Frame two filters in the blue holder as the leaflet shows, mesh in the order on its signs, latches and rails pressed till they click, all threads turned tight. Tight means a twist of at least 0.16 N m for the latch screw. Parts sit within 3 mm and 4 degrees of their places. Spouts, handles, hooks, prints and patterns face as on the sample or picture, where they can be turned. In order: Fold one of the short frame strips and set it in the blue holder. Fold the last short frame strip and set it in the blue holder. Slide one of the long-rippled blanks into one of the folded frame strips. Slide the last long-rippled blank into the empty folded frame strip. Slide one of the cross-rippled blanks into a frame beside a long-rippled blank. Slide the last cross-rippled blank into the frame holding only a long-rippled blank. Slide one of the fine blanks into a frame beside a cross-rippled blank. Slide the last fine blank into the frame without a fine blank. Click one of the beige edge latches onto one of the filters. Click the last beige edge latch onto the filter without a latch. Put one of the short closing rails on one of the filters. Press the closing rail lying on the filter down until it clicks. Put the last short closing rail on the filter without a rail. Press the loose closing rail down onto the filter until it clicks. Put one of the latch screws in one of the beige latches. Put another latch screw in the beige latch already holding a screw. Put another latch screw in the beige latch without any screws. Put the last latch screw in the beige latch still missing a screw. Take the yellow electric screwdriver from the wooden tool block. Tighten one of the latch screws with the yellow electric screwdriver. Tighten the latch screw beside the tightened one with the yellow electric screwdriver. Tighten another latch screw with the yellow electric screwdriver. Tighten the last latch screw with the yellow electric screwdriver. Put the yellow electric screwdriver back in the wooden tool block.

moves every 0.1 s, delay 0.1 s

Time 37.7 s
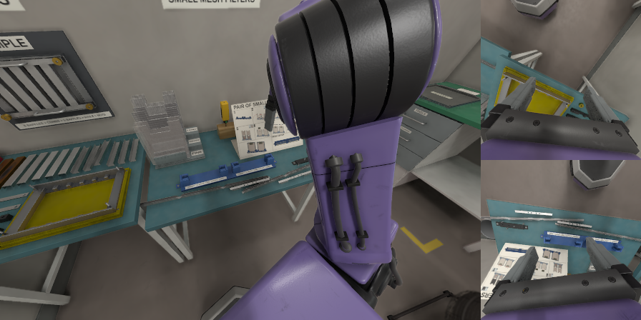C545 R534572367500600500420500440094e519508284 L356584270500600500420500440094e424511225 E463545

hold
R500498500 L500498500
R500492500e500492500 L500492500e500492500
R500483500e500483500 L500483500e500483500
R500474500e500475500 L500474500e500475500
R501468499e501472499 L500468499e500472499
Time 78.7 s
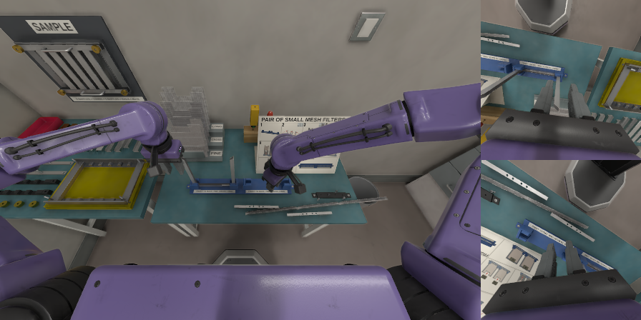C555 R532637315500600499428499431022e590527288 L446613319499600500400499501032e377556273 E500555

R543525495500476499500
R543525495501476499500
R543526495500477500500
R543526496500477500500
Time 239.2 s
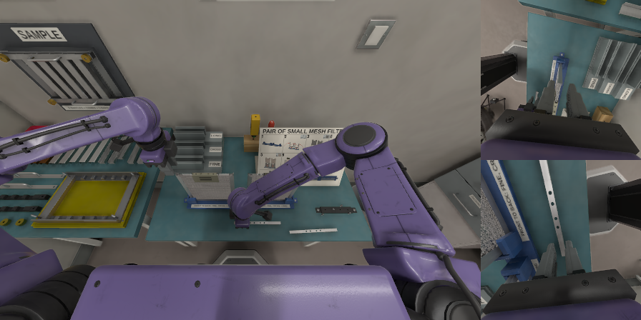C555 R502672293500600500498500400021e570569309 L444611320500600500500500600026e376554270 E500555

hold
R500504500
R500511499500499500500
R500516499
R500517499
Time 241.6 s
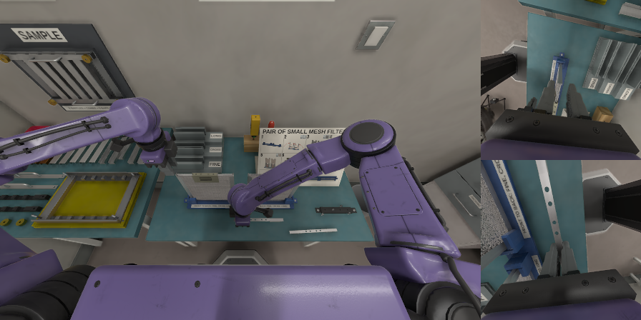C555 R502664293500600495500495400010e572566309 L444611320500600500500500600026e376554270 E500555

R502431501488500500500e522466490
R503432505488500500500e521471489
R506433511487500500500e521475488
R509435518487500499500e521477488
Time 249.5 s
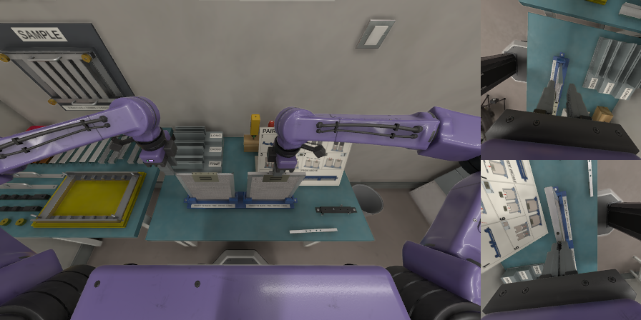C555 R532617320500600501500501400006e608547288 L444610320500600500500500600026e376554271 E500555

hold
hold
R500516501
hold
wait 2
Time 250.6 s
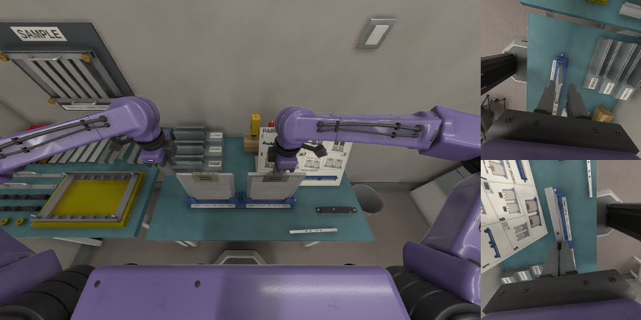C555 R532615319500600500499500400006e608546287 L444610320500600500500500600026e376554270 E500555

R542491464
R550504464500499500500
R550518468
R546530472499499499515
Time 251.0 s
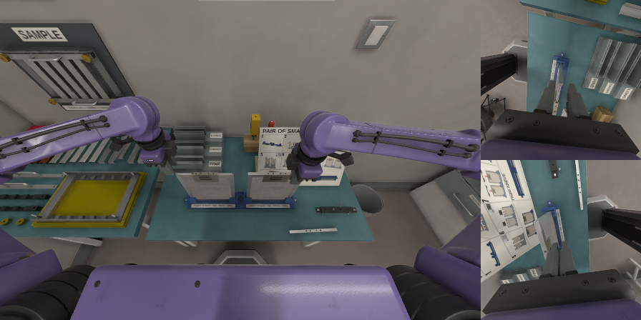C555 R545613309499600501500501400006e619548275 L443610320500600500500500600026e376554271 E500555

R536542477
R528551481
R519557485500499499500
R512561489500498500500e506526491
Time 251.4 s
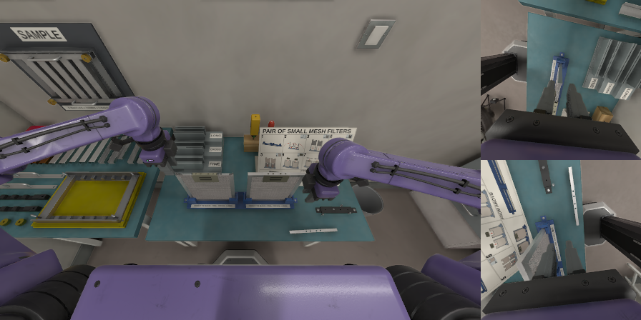C555 R557627301500600500501500400021e629560261 L443610320500600500500500600026e376554270 E500555

R506562491
R502562490
R501559483
R501556475501499500500
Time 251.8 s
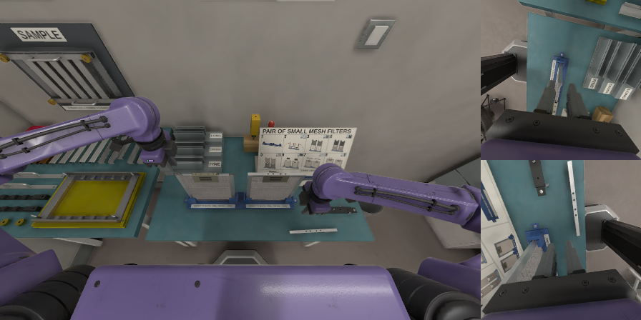C555 R560651297500600500503500400021e630568261 L443611320500600500500500600026e376554270 E500555

R501552466
R501547463
R500538471500499500500
R500529484
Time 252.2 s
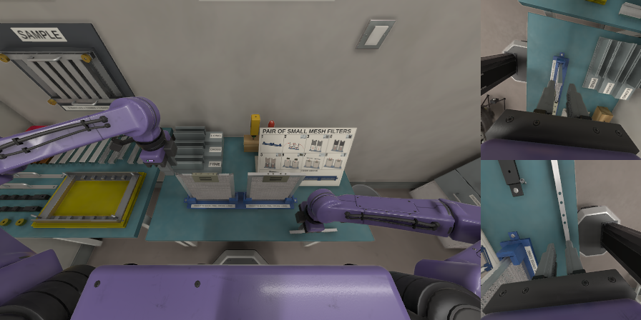C555 R560666287500600500504500400021e630572261 L443611320500600500500500600026e376554270 E500555

R500517495
hold
hold
hold
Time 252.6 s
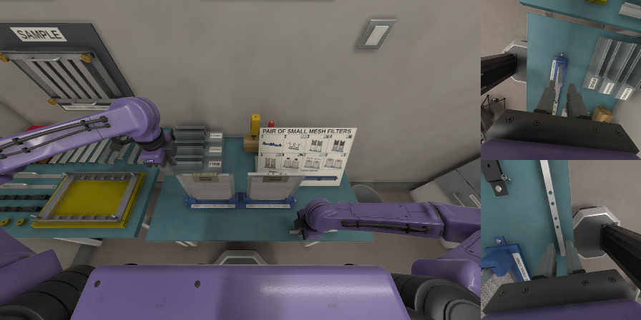C555 R560671284500600500504500400021e629574263 L444611320500600500500500600026e376554270 E500555

R500508500e500505501
R501515500
R501519500
R500517500
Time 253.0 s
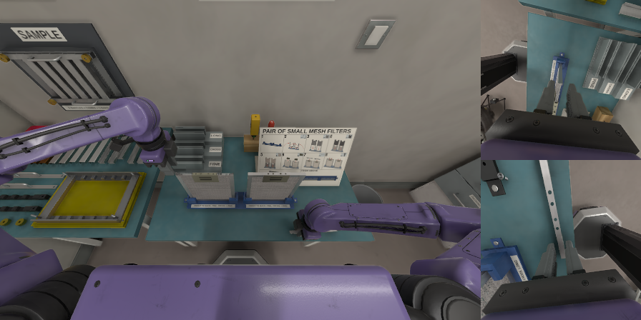C555 R560674284500600500504500400021e629575264 L444611320500600500500500600026e376554270 E500555

R500515500
R500513500
R500509500
hold
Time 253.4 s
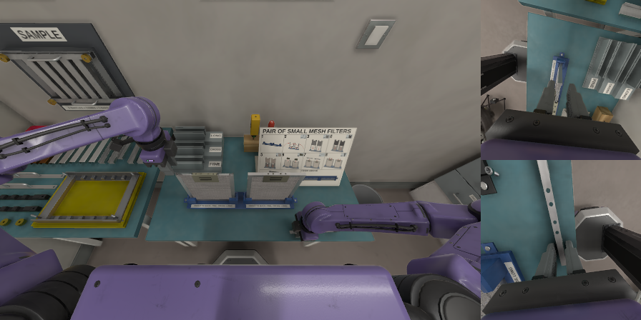C555 R560679284500600500504500400021e627577267 L444611320500600500500500600026e376554270 E500555

hold
hold
hold
R500500500500500500479
hold
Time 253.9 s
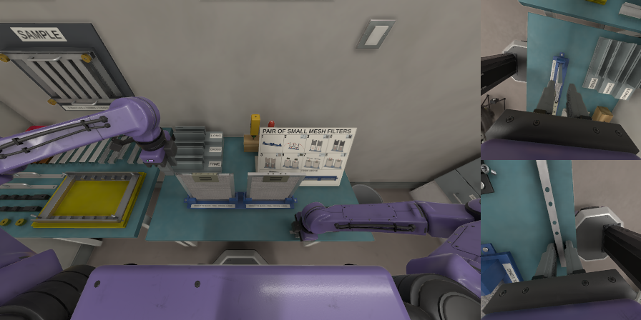C555 R560680284500600500504500400021e627578267 L444611320500600500500500600026e376554270 E500555

hold
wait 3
R500486500 L490482500
R500471502500499500500 L479466500
R500458514498493500500 L461463500
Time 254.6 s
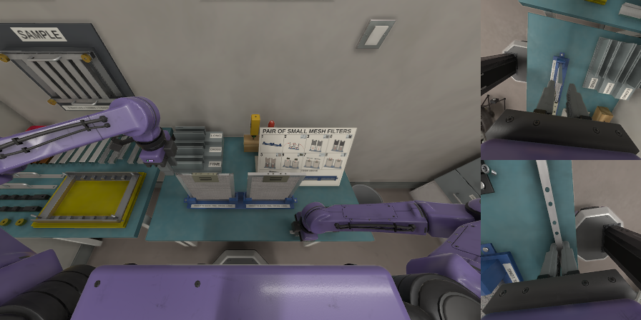C555 R560679284500600500504500400010e627577267 L443610320500600500500500600026e376554270 E500555

R499452525496486500500 L448475499
R499446529494480501500 L438492500
R498441524494478501500e503481494 L434504501
R499437516494478501500e504484490 L434512501
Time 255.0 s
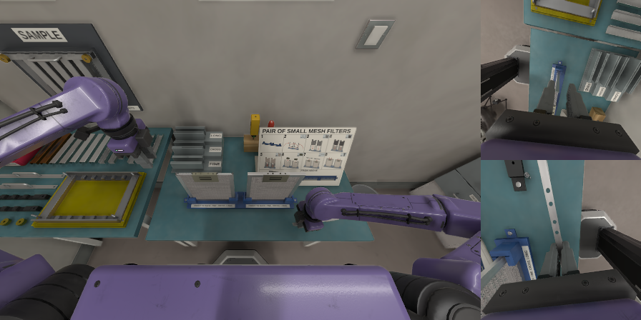C555 R560664291500600497517497401010e629571264 L428600320501600500500500600026e371556260 E500555

R500434509494478501500 L435517499500500501500
R500433504493477502500 L439524499
R499433501493477503500 L445529499
R497434499493477503500 L461524500
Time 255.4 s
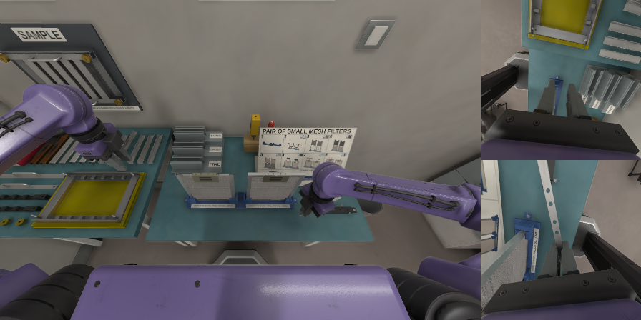C555 R560640295500599489544490411010e630565260 L404606320501600500500500600026e366568246 E500555

R493434498493478503500
R484437498493478503500
R474441499493478504500e482467527
R461450501493478505500e475465537
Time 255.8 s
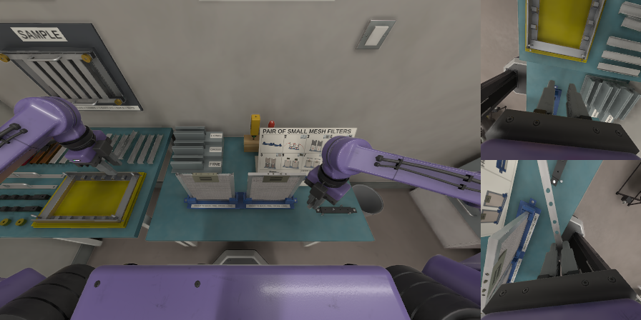C555 R557618294500598482566486426010e628556263 L397611320500600500500500600026e366570243 E500555

R451458503493478505500e467466544 L499501500
R443469506493478506500
R439478510494478506500
R438487517494478507500
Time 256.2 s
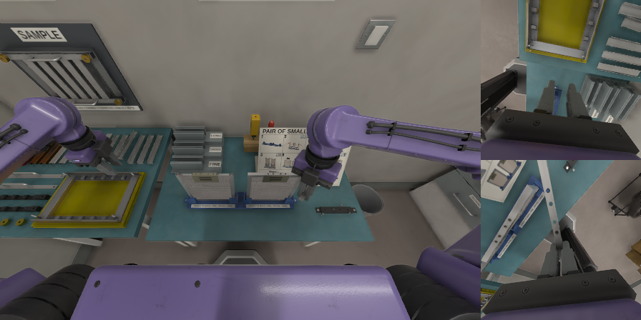C555 R544605295500597475581485443010e620547274 L397611320500600500500500600026e366570243 E500555

R442492522494477508500
R458496518496468511500e465508535
R477499510498456515500e483520523
R492500503499448519500e498526513
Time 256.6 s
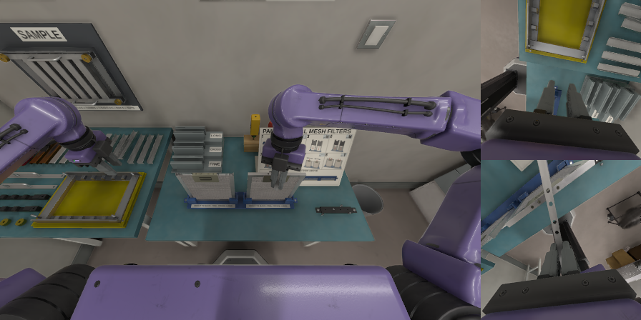C555 R524601302501595468597491476010e603545291 L397611320500600500500500600026e366570243 E500555

R499500500500444520500e502527509
R501500500500444520500
R500501500500444519500
R499501501500443519500e501527507
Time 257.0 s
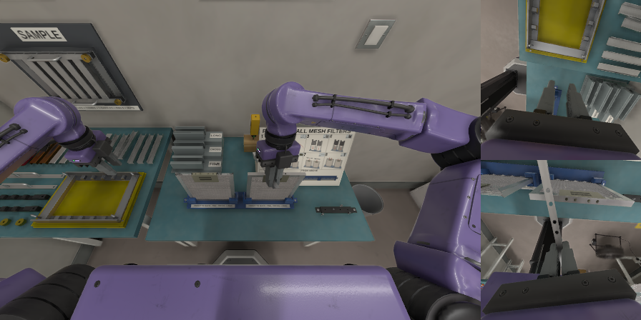C555 R523601302499595468594511531010e603551294 L397610320500600500500500600026e366570243 E500555

R496500502500445518500
R481499510498455516500
R463497519496466512500
R447497527495475509500e444511530
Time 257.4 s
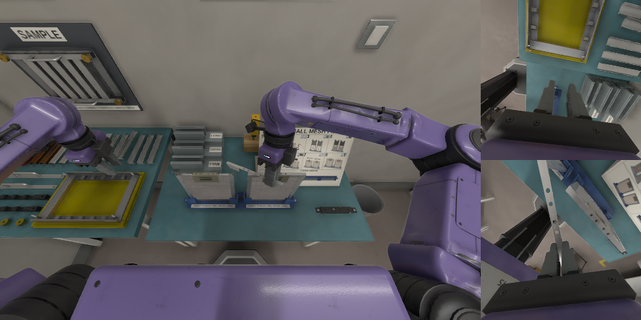C555 R520601304500594467550529582010e597560299 L397610320500600500500500600026e366570243 E500555

R440498530494478509500
R439501530494480509500
R441504529494480510500
R446515527495480510500
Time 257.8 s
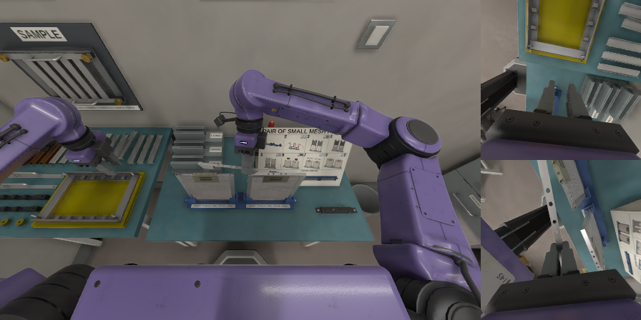C555 R501601314500591459523539589010e576563307 L397611320500600500500500600026e366570243 E500555

R453524523495481510500
R468528516497487507500
R483524508
Re494513500
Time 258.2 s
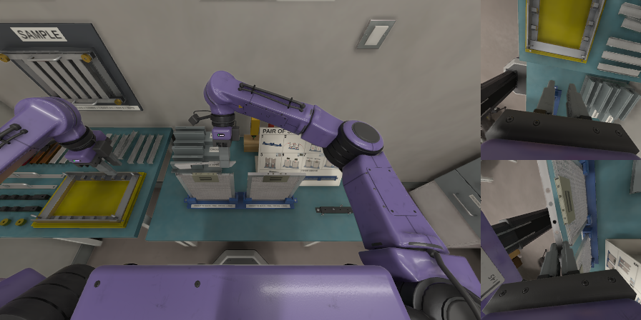C555 R487607321500589454502546589010e562569309 L397611320500600500500500600026e366570243 E500555

R500506500
hold
hold
hold
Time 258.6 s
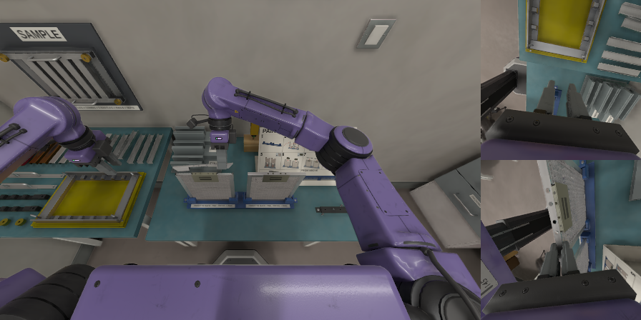C555 R486610321499589455500545589010e560572309 L397610320500600500500500600026e366570243 E500555

R500509500
R501518499
R502521499
R501517500
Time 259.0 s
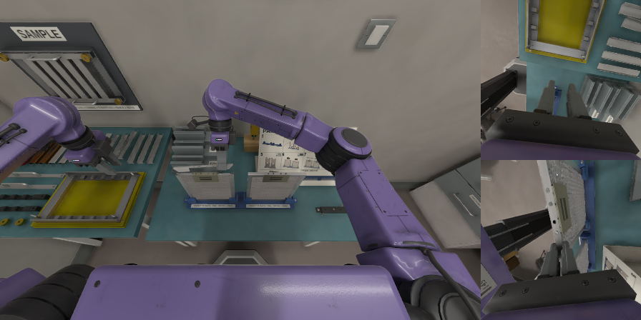C555 R486612321499589455501545589010e561573309 L397610320500600500500500600026e366570243 E500555

R500510498
R500506495500500499500
R501503493
R501502493502500498500
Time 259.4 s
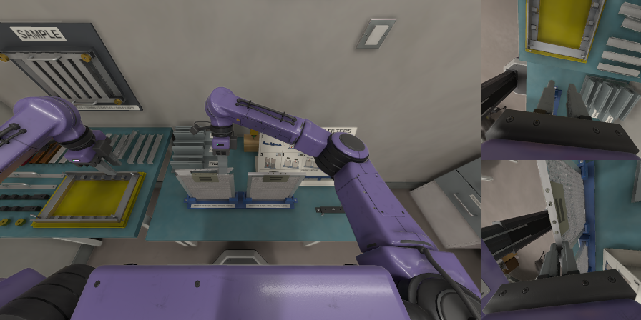C555 R486617321498589454500546589010e562577309 L397610320500600500500500600026e366570243 E500555

R501502495507500498500
R500502497513500498500e507503499
R501502498518499498500
R500502498520499498500
